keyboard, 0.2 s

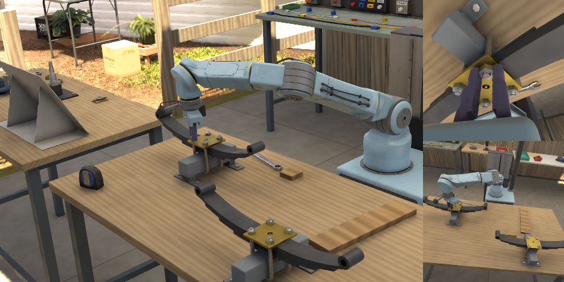R -106 698 1806, 0 100 0, -21 0 98, 16. Camera 824, -3 37 93, 100 7 0

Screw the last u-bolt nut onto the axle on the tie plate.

> d3 e23 x9
